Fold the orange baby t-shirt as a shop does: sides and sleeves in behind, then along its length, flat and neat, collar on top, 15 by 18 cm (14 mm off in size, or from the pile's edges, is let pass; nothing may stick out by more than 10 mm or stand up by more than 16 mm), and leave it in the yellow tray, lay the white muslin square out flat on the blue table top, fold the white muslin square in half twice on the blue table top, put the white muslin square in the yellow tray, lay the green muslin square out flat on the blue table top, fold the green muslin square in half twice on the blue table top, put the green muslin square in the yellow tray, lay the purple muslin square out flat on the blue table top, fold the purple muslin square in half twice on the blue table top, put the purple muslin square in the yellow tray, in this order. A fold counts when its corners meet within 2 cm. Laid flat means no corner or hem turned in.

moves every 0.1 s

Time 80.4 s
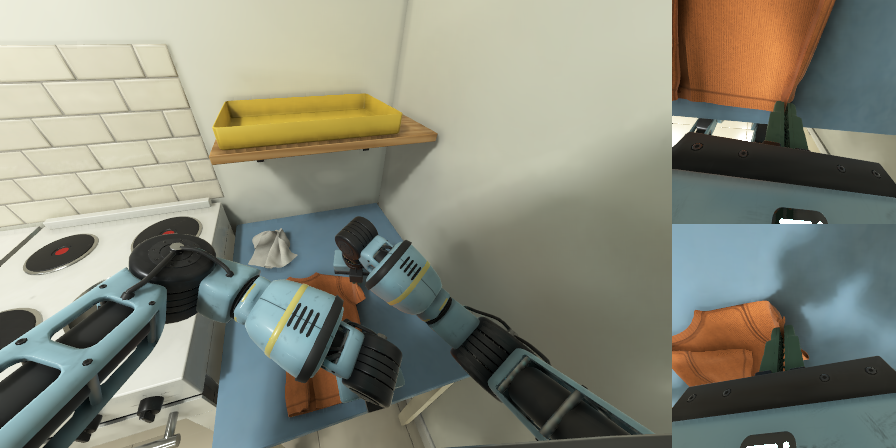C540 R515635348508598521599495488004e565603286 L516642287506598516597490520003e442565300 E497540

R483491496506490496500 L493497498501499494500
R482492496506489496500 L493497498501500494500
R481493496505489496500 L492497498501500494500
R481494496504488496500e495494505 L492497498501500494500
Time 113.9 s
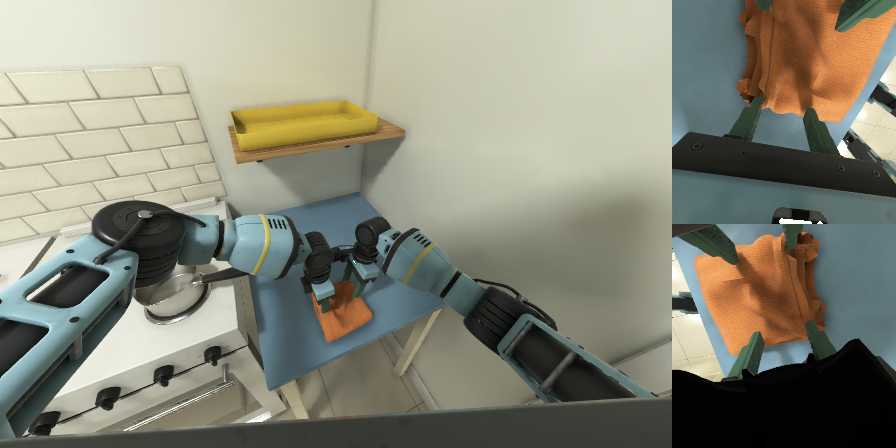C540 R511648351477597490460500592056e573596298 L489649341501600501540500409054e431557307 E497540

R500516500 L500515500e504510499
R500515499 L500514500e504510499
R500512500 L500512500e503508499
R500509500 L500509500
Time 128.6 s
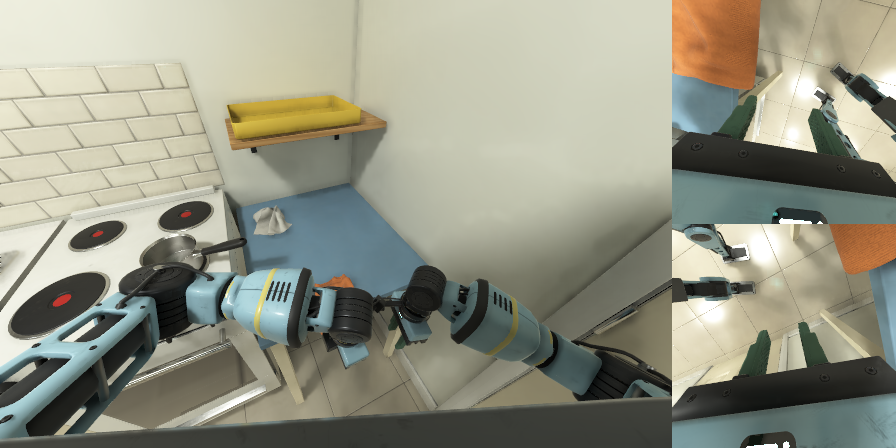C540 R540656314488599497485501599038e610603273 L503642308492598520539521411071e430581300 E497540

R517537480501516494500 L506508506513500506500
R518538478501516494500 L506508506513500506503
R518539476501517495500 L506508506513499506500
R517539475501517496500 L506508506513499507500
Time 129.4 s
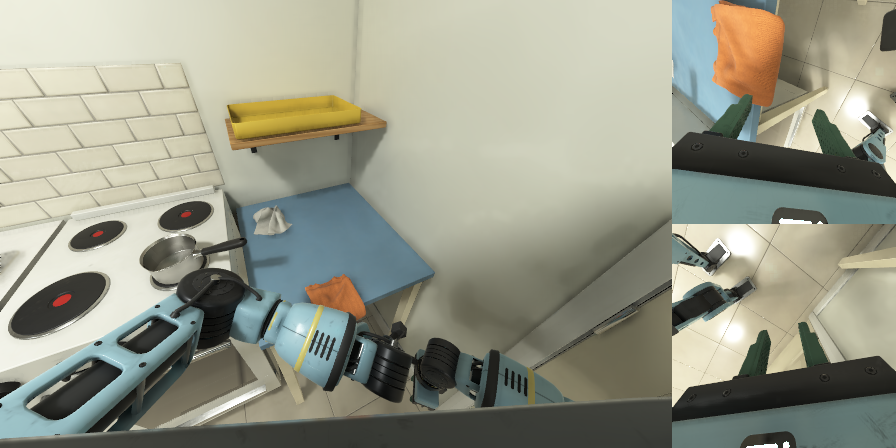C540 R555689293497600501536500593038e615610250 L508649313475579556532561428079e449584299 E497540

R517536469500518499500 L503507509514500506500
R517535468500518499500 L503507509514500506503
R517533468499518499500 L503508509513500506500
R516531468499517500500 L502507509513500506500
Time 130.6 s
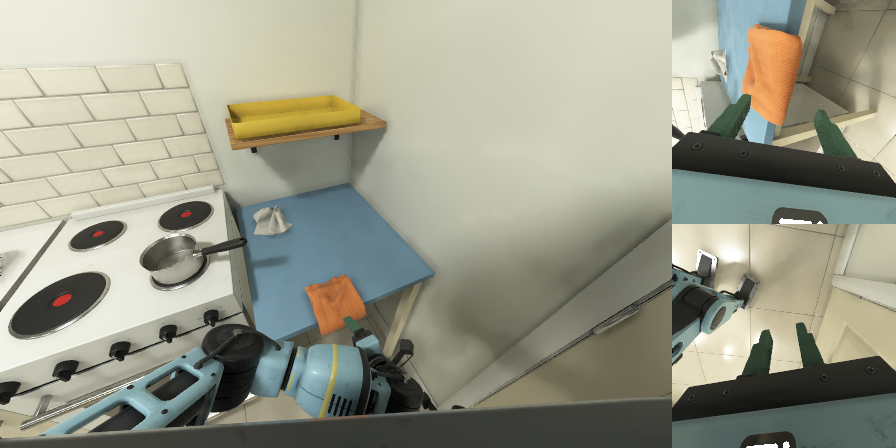C540 R567712270499600501572500569032e616613230 L510654320465552578521585452082e456603284 E497540

Le492525477
Le494524475
Le496523474
Le498521472
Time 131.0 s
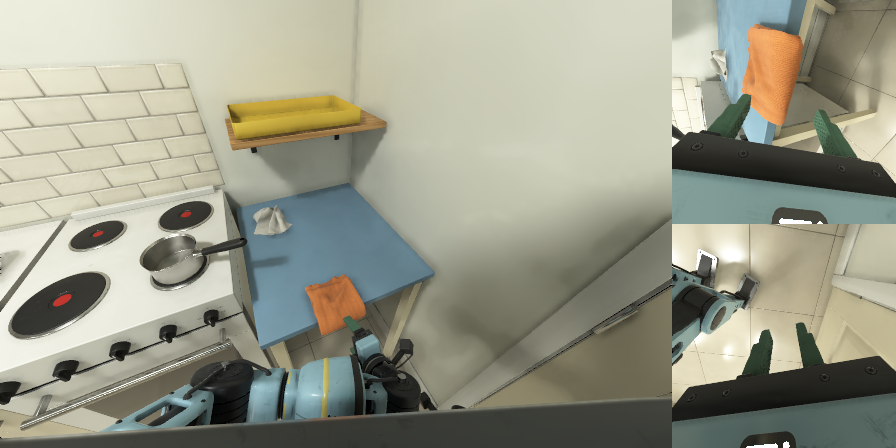C540 R567712270499600501572500569032e616613230 L509654320465552578521585452082e453613274 E497540

L501500499e500520471
R502504496500503500500 L501500501502500501503e502515475
R507514484500508499500 L501503504506500503500e505506487
R510517479500510499500 L501503506509500503500e505497502
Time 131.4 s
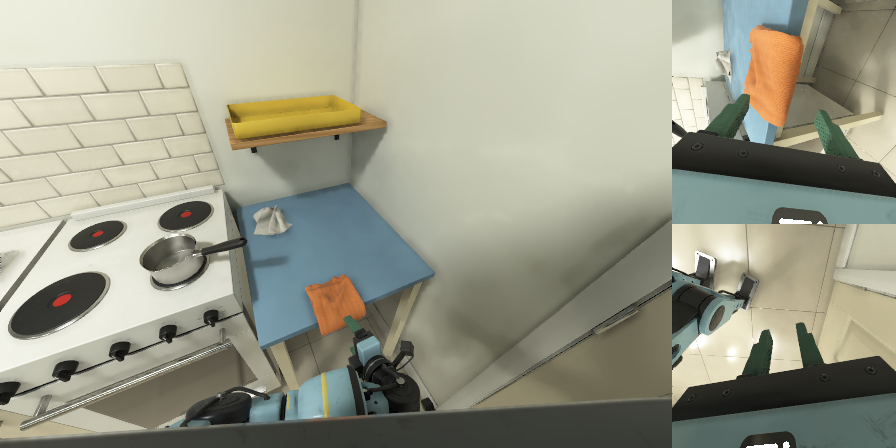C540 R569716266500600501577500564032e615613227 L510655321463547580519588457085e454619264 E497540

R507511487500506500500 L501502504e502493511
Le500492513
R501502498500501500500 L500501502501500501500e501492512
R505509488499505500500 L500502504504500502500e504494508
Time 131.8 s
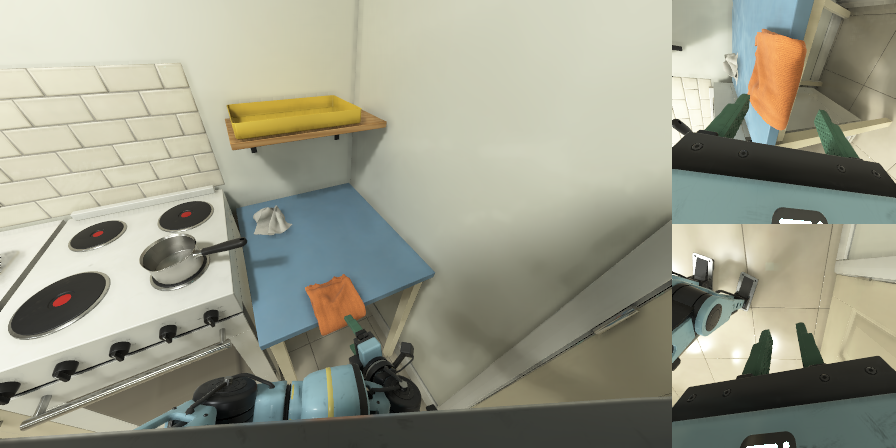C540 R570718264500600501579500561032e615613225 L510655322463543582518590461085e455616269 E497540

R508515480499509500500 L500504504506500503500e506495505
R506510486 L500502503505500502500
R502503496
hold
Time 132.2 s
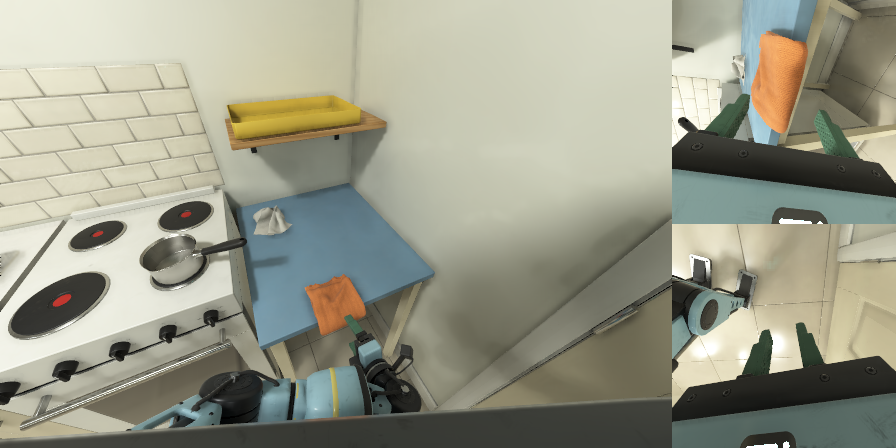C540 R572722258500600500584500554032e614613222 L510656323462537585515593466085e457615270 E497540

L500500500
hold
hold
L499502502
L498505506
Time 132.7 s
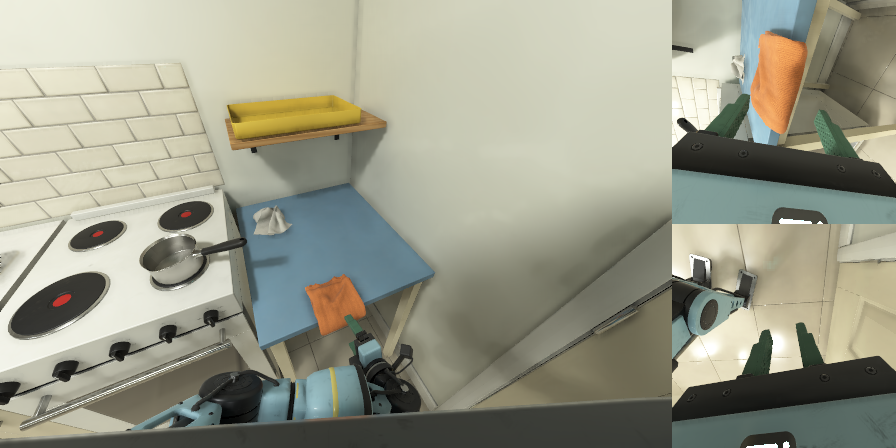C540 R572722258500600500584500554032e614613222 L509657324462537585515593466085e457615270 E497540

L496507508
L496507509
L495506511
L495505512
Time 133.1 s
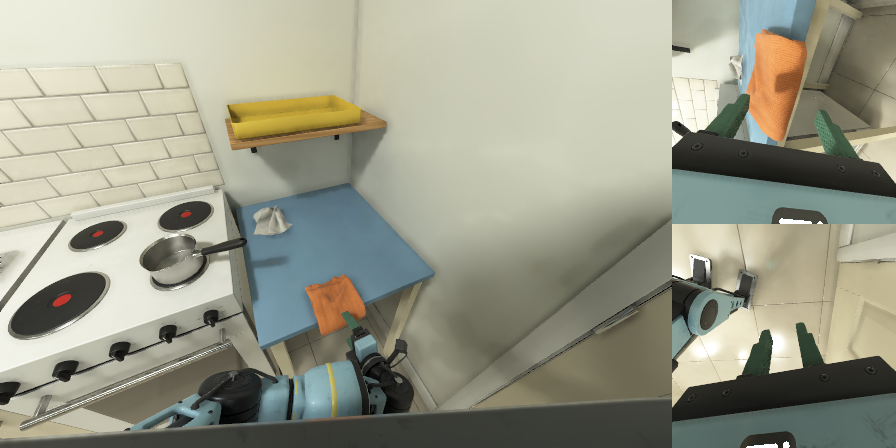C540 R572722258500600500584500554032e614613222 L508660328462537585515593466085e457615270 E497540

L494504513
L493503515
L492502516
L493502517
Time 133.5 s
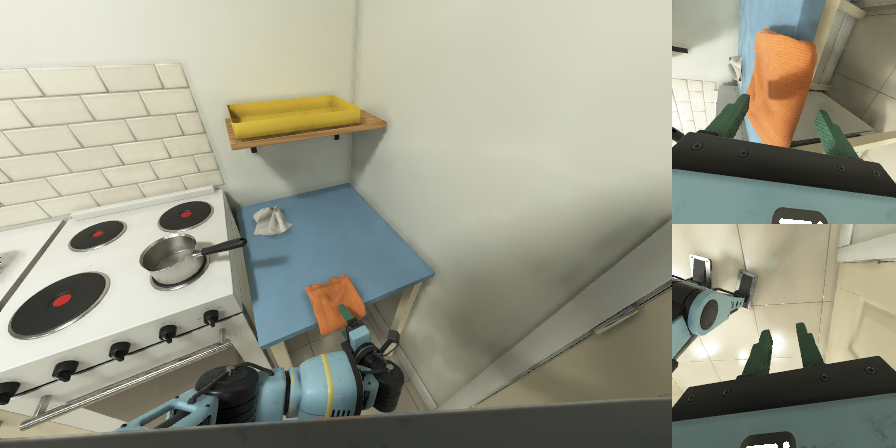C540 R572722258500600500584500554032e614613222 L505661334462537585515593466085e455614272 E497540

L494501514
L496500510500500500492
L498497506
L499494503500501500492
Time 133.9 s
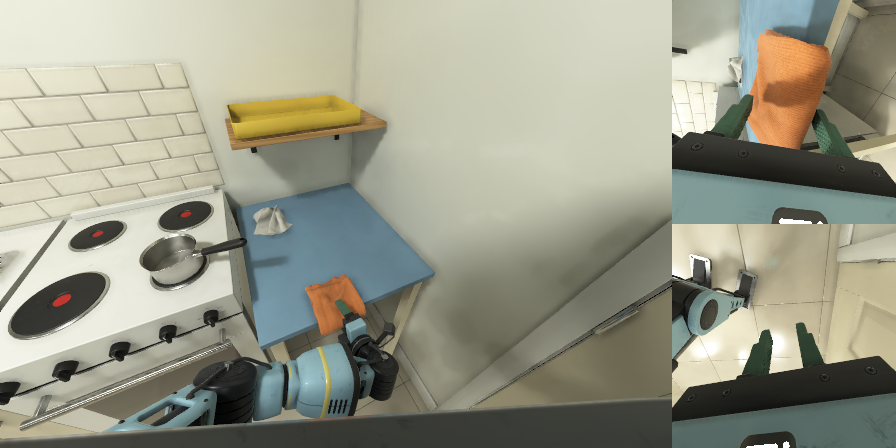C540 R572722258500600500584500554032e614613222 L503660339462537585515593466071e455613274 E497540

L499492502
L499492502500500500492
L499493501
L500495500500500500491
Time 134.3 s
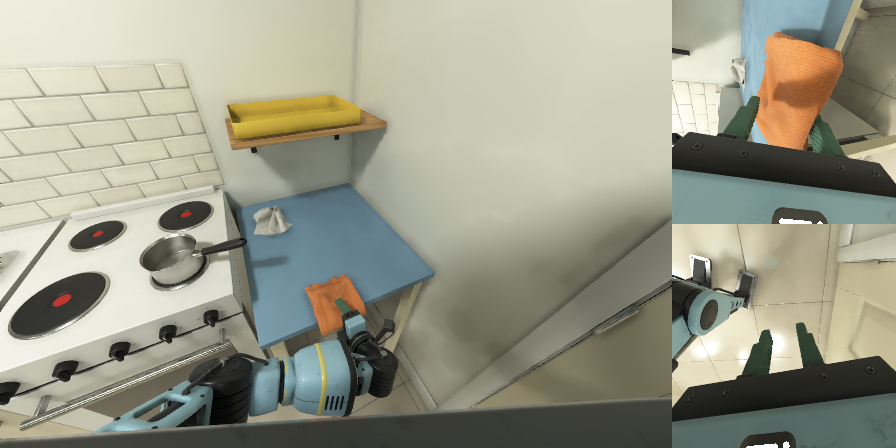C540 R572722258500600500584500554032e614613222 L503657339462537585515593466055e453612275 E497540

L501496499
L501496499500500500492
L500497499
L500498498
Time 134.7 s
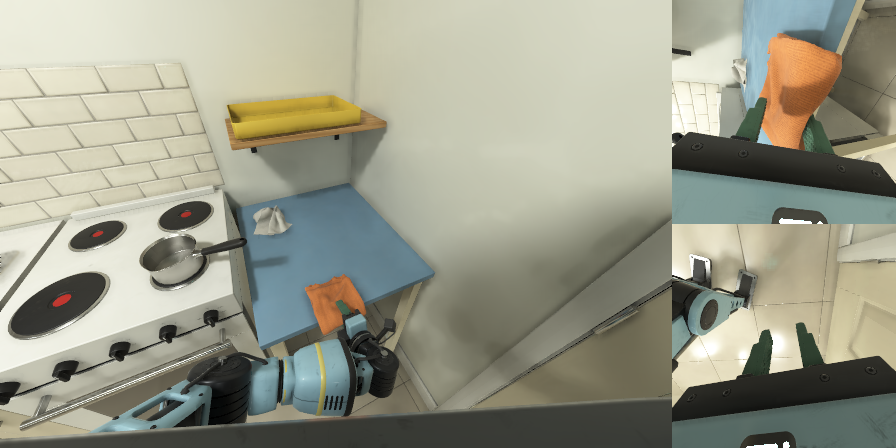C540 R572722258500600500584500554032e614613222 L503656339463537585515593466045e452612275 E497540

hold
L501499499
hold
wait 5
L500502500500500500491
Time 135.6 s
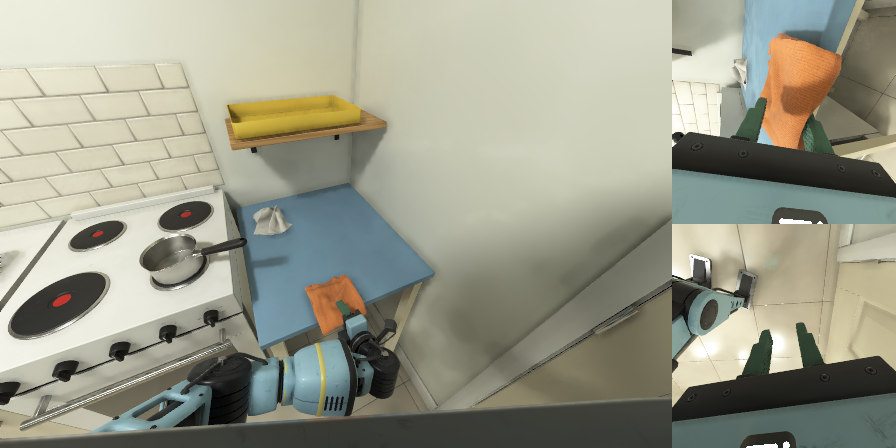C540 R572722258500600500584500554032e614613222 L503655338462537585515593466045e452612275 E497540

L500503499500500500482
L501503498e502498501
L501503498500500500491
L501503499
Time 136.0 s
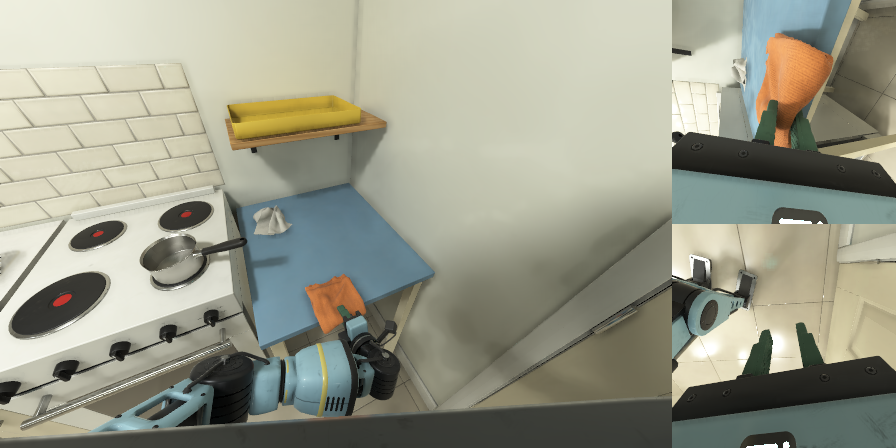C540 R572722259500600500584500554032e614613222 L503657338462537585515593466018e453612276 E497540

L500505498500500500491
L500504498
L501504498500500500495
L501503498500500500495
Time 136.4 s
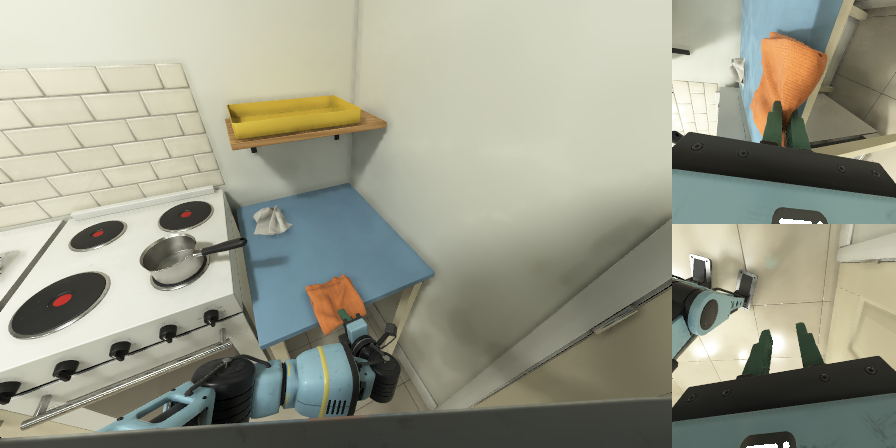C540 R572722258500600500584500554032e614613222 L504659337463537585515593466007e454612275 E497540

L501503498
hold
L500501500
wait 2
L500499500498500499500
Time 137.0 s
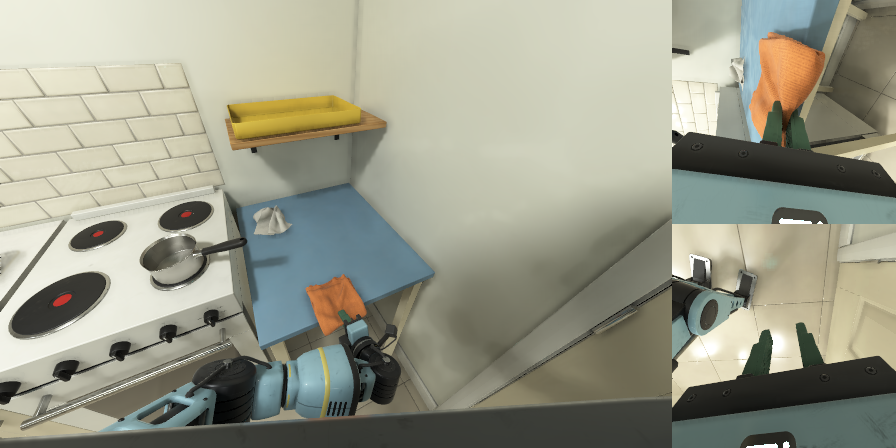C540 R572722258500600500584500554032e614613222 L504659337462537585515593466007e454613274 E497540

L500497500496500498500
L500496500495500498500
L500495500494500498500
L500493501493500497500
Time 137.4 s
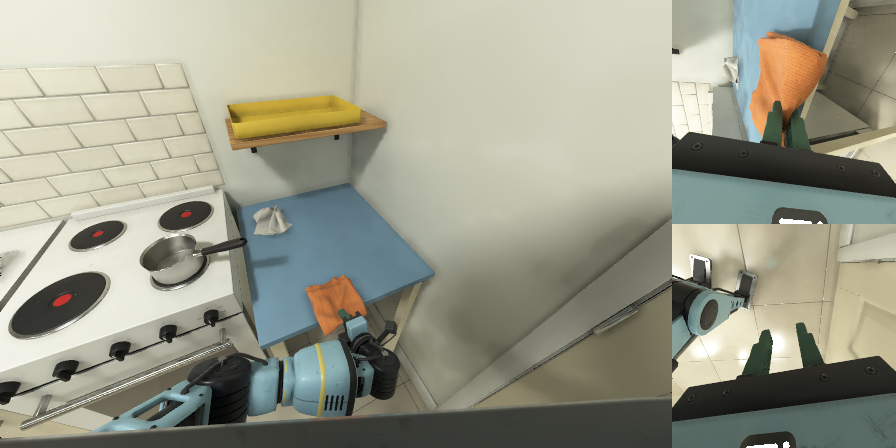C540 R572722258500600500584500554032e614613222 L504658337464542583517591461007e452612275 E497540

L499493501493499497500
L499493501493499497500
L500492502492500496500
L500490503491500496500
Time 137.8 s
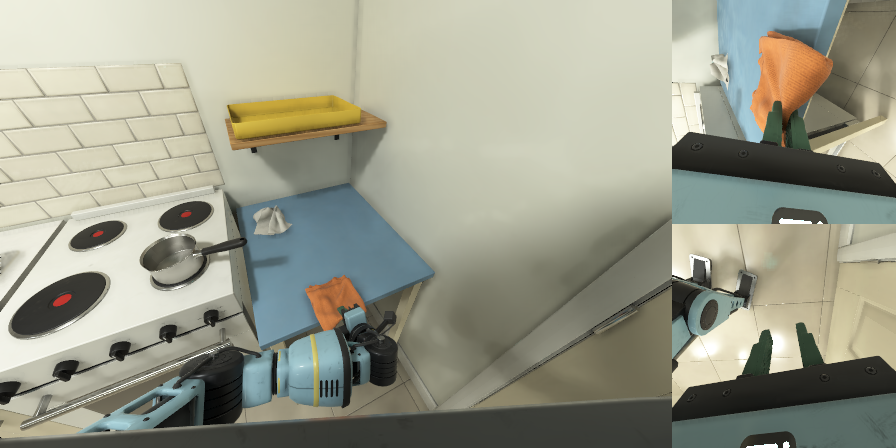C540 R572722258500600500584500554032e614613222 L504655337465553577522585452007e449611278 E497540

L499489503491500496500
L499489502491500496500
L498488503490500495500
L498487505489500495500
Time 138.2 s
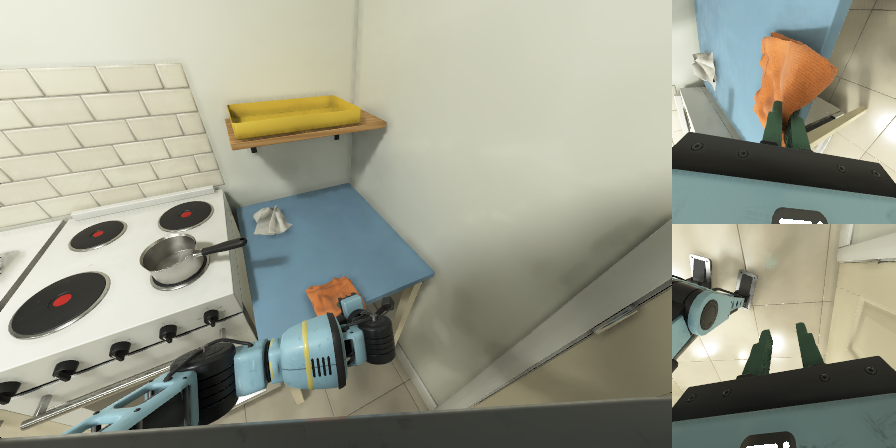C540 R572722258500600500584500554032e614613222 L503650338469565569526576441007e446609280 E497540

L497487506489500495500
L497486507489500495500
L496485508489500495500
L496484510489500495500
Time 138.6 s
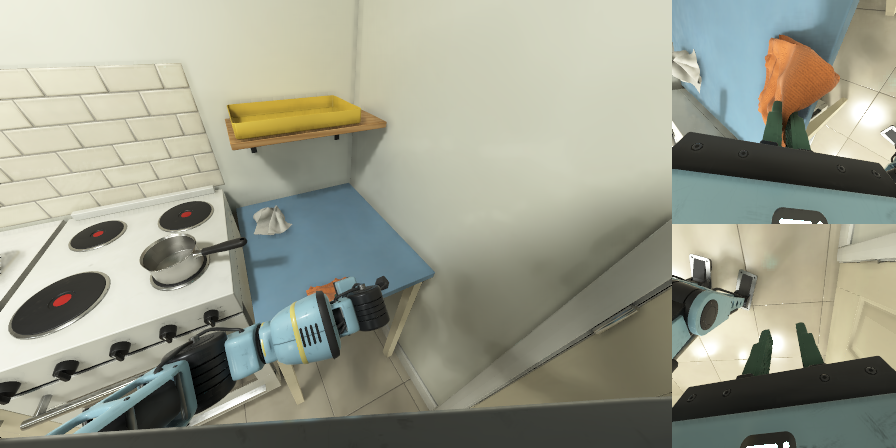C540 R572722258500600500584500554032e614613222 L502643341476579556532561428007e443607283 E497540

L495485511488500495500
L495484512488500495500
L495484512488499495500
L495484512489499495500
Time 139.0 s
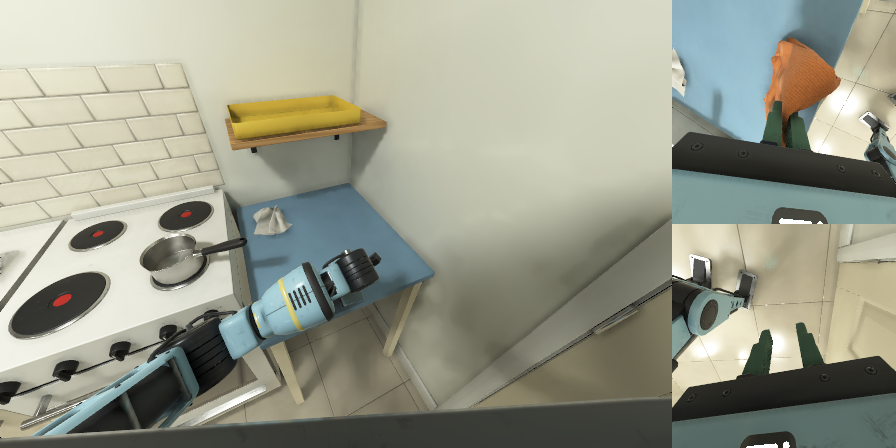C540 R572722258500600500584500554032e614613222 L500637346481588543536547419007e443602287 E497540

L494485513489500495500
L494485514488500495500
L494486515488500495500
L494485514490500495500
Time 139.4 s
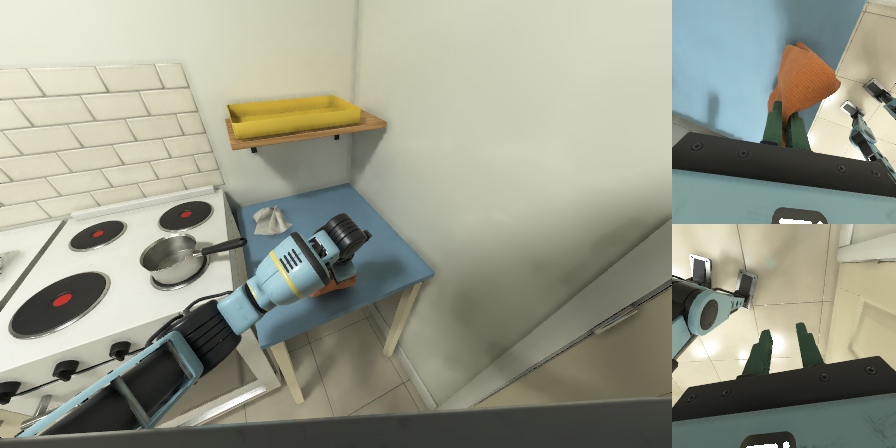C540 R572722258500600500584500554032e614613222 L498631351488595527539530413006e444596292 E497540

L494486512491500496500
L495485510492500496500
L497485508493500497500
L498485505494500498500
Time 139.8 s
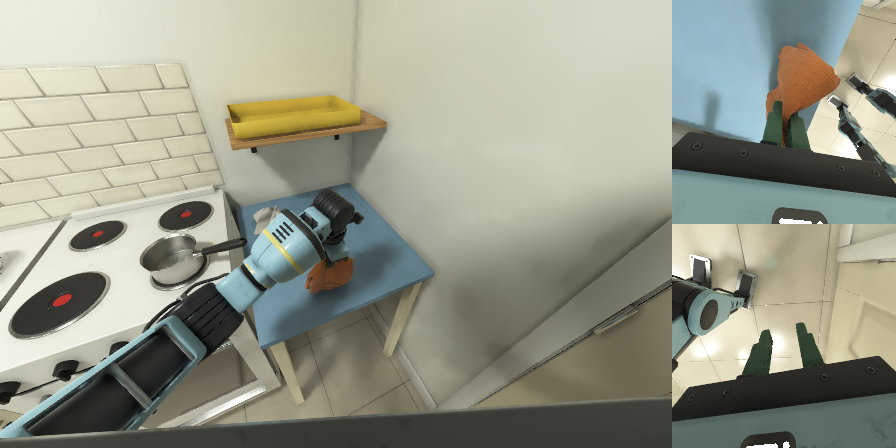C540 R572722258500600500584500554032e614613222 L495624357494599514540515410006e446590296 E497540

L499485503495500498500
L498485503497500498500
L499487502497500499500
L499488501
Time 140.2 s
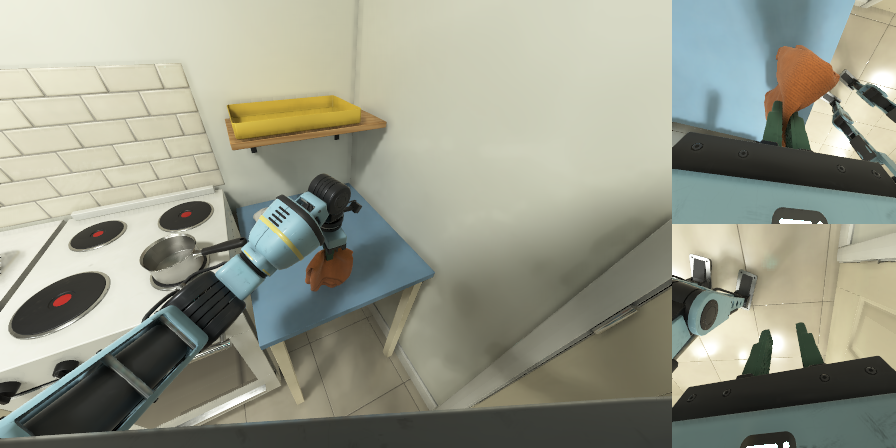C540 R572722258500600500584500554032e614613222 L494617358496600508540509409006e447585298 E497540

L500489500498500499500
L500494500
hold
hold
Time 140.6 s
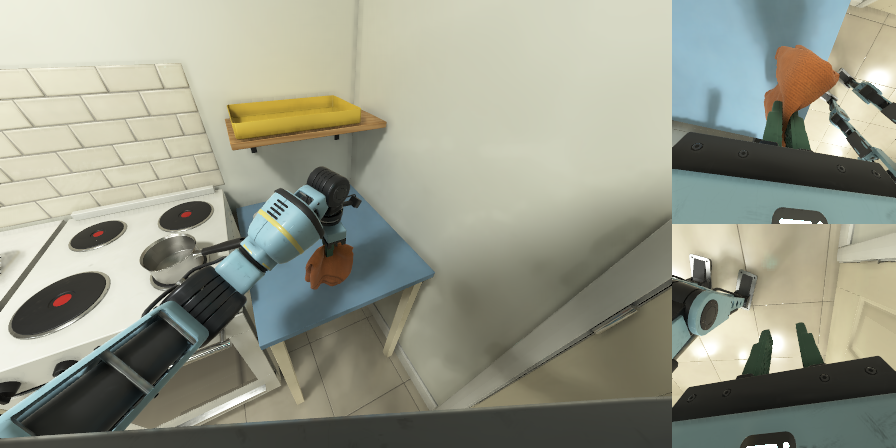C540 R572722258500600500584500554032e614613222 L494615358497600506540507409006e447584299 E497540

hold
hold
hold
hold
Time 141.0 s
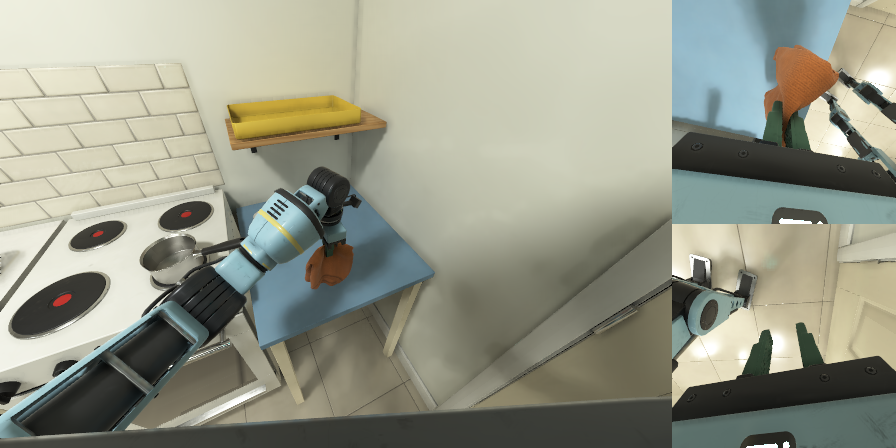C540 R572722258500600500584500554032e614613222 L494615358497600506540507409006e447584299 E497540

hold
hold
hold
hold
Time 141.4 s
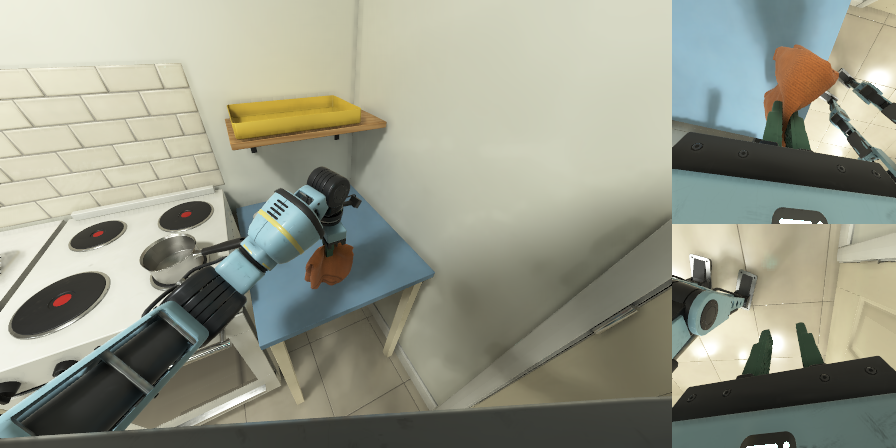C540 R572722258500600500584500554032e614613222 L494615358497600506540507409006e447584299 E497540

hold
hold
hold
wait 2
R500500499 L498491499501496501500e497495503
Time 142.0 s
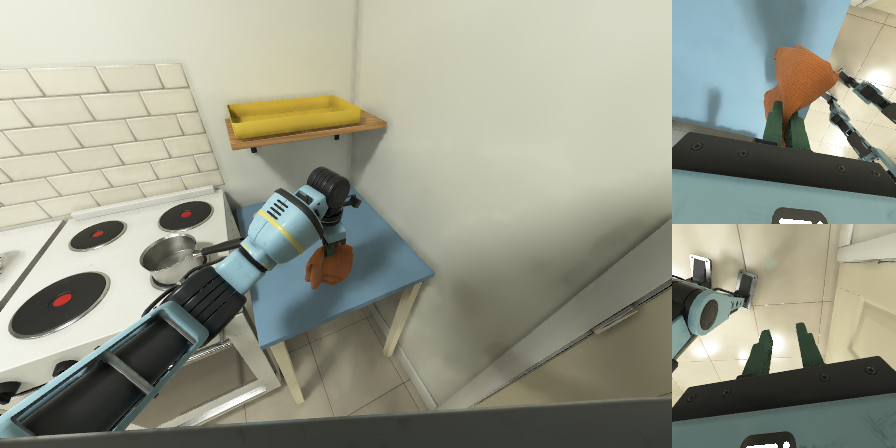C540 R572722258500600500584500554032e614613222 L494615358497600506540507409006e447584299 E497540

R500501498 L495483498502493503500e494490505
R500501497 L493478497502491503500e492487507
R499501496 L492478497502489503500e491486507
R499501496 L492475496502488503500e489482508
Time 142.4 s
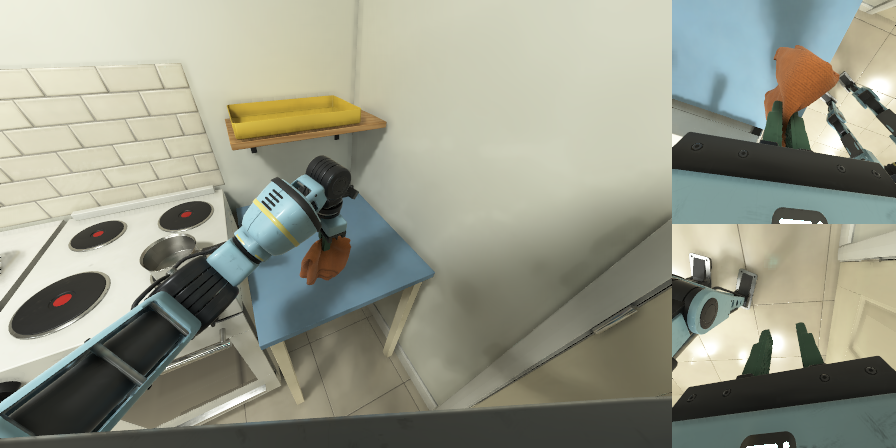C540 R572723257500600500584500554032e614613221 L492606357492599509552512415006e444579302 E497540

R500501496 L491472496502488503500e486475510
R500501495 L489472496502487503500e482469511
R500501495 L488471495503487503500e481466510
R499501496 L488469494503486503500e482464508
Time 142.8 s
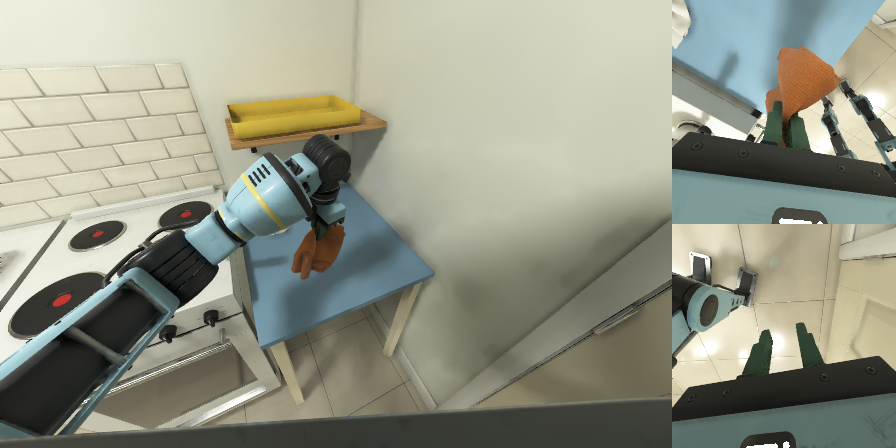C540 R572723255500600500584500554032e614613220 L487594354485598511566518427006e436567306 E497540

R500502496 L487468493503485502500e483463506
R500502495 L485468493503485502500e483463504
R500501496 L484467493502484501500e483462501
R499501495 L483467491502484501500e484463499
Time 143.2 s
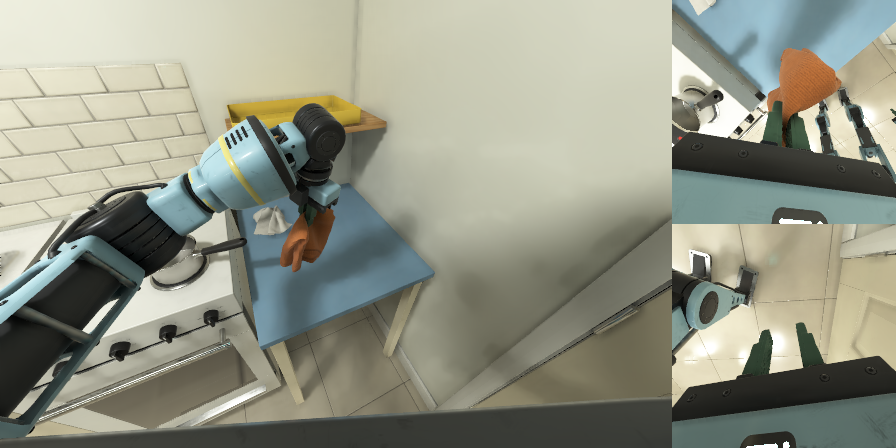C540 R572724254500600500584500554032e613613219 L481581351480597512580523444006e429551307 E497540

R499502495 L483467491502484500500e483465497
R499502495 L482469490501484500500e482467496
R500502495 L480469490501484499500e481469494
R500501496 L479468489502484498500e478469491
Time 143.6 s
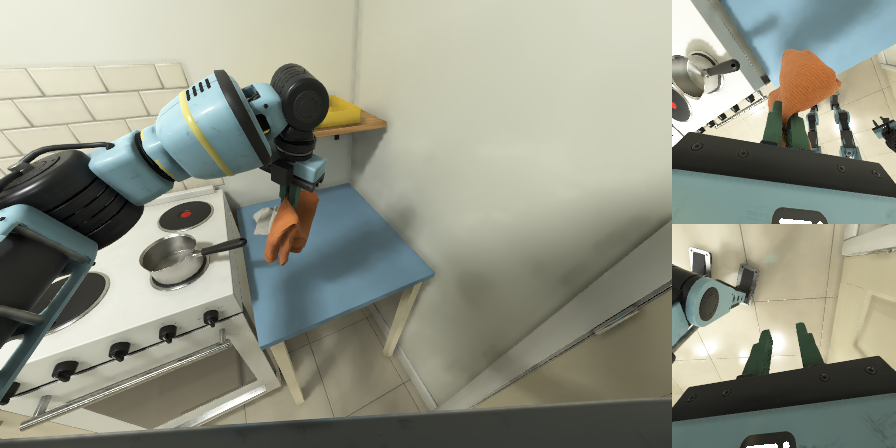C540 R571724251500600500584500554032e613613218 L475569347478597510589524462006e421536305 E497540

R499501497 L478467489503484497500e476466487
R499502496500501499500 L477469488503485496500e474467484
R499501497 L476469488504485495500e472467481
R499501497500501500500 L475470488505484494500e471468478
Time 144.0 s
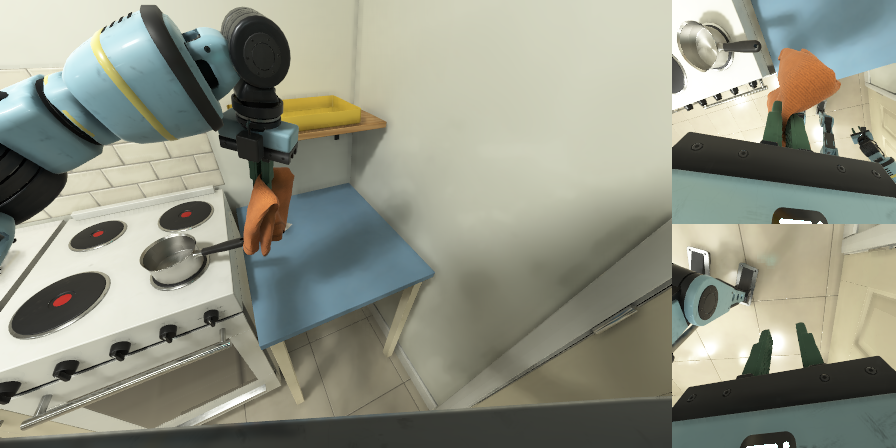C540 R571725250500600500584500553032e612614217 L464554342482598510597520488006e410522299 E497540

R499502496 L474470488506484494500e470470475
R500501497500502500500 L473469487506485493500e470471471
R500501496500502500500 L472471487506486492500e470473468
R499501497500502500500 L472472487507486492500e470478467
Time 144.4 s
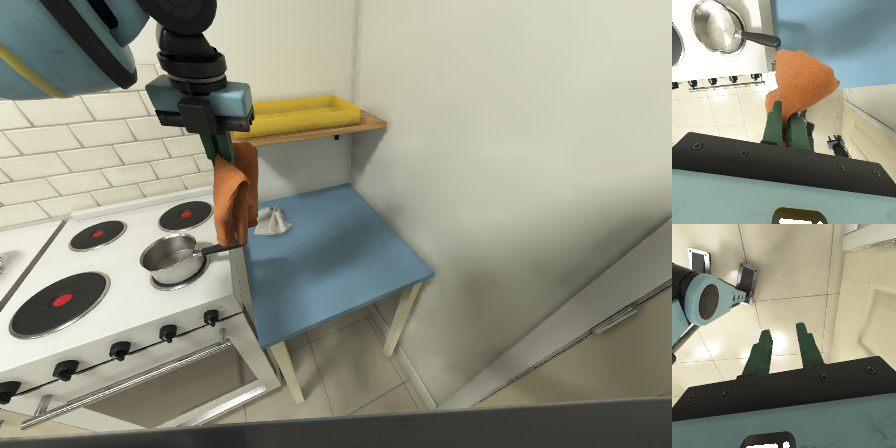C540 R571725249500600500586500552032e612614216 L454543337488598515599511509006e397510287 E497540

R499502496500502500500 L472474488508486492500e470489470
R500501498500502500500 L471474488508486491500e470497472
R500501498500503500500 L471474487508487490500
R499501497500503500500 L471477488508487490500
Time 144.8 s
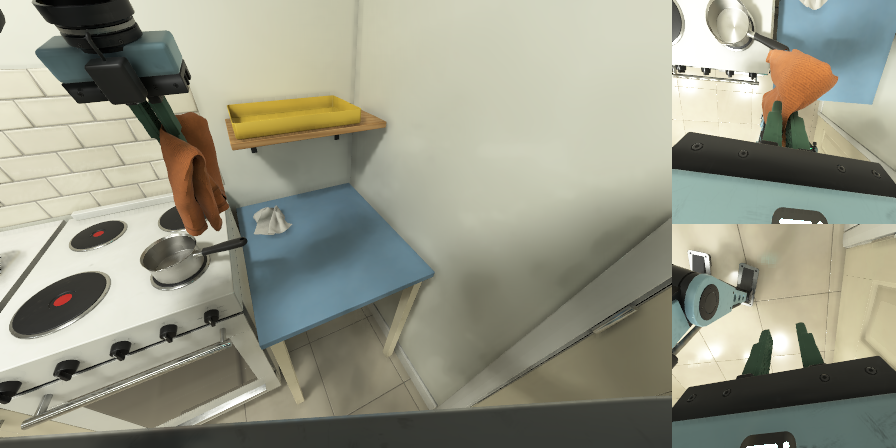C540 R571726248500600500588500548032e611614215 L440530331498596526595493531006e384507274 E497540

R499501497500503500500 L472478488508488491500
R500501499500503500500 L472479488508489491500
R500501499500503500500 L472480489508489491500
R500501498500502500500 L473482489508489491500
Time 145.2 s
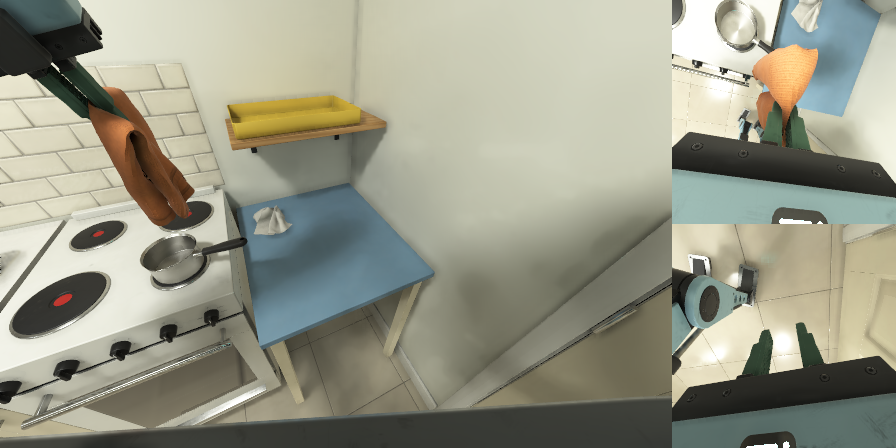C540 R570727247500600500589500545032e611615214 L429522326505593537587478543006e373511263 E497540

R499501498500502500500 L474483489508490491500
R499501499500503500500 L475485490508491491500
R500501499500503500500 L476486491508491491500
R500501499500502500500 L477487491507492492500
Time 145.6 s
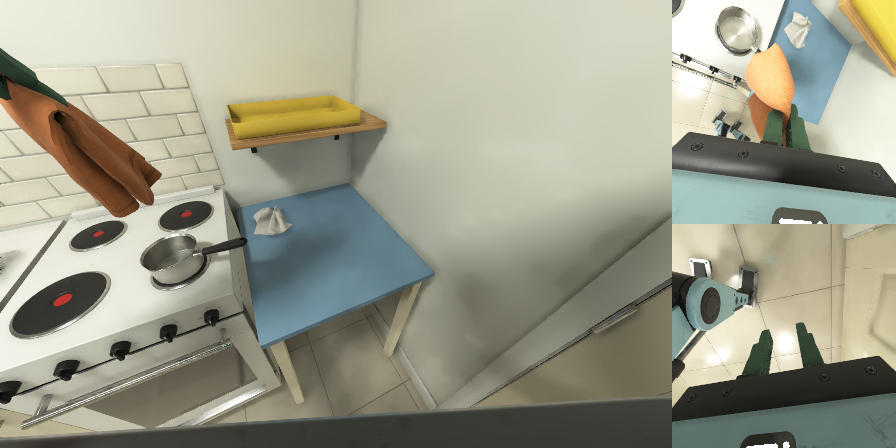C540 R570727246500600500591500541032e610615213 L417515321512585550575459552006e366516253 E497540

R500500499500502500500 L479488491506493492500e489508480
R500500500500502500500 L481489492506493493500
L483491493505494494500
R500500501 L489494496503496496500
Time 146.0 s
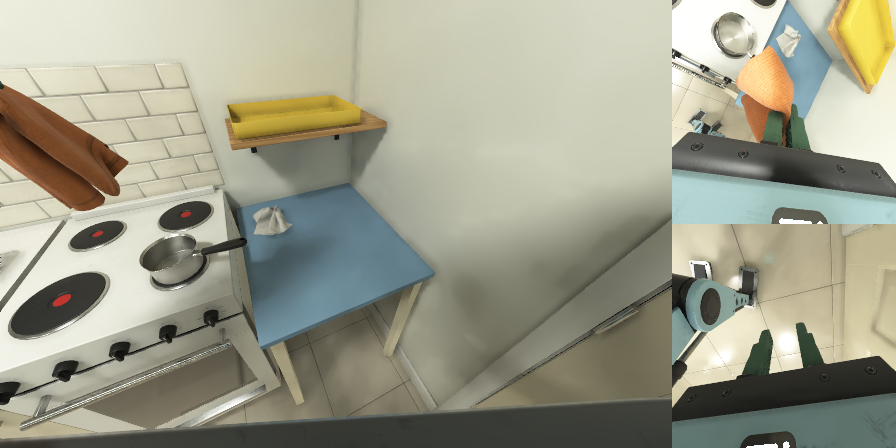C540 R570727246500600500592500539032e610615213 L409510317515579559565447555006e361520245 E497540

R500500500500501500500
hold
L501500500
hold
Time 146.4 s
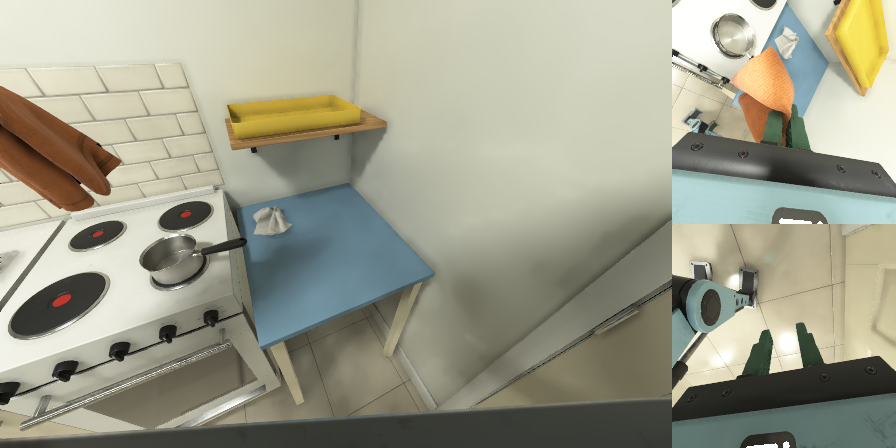C540 R570727246500600500592500538032e610615212 L408509317516579560563445555006e361520245 E497540

hold
hold
B501500499
B507499492
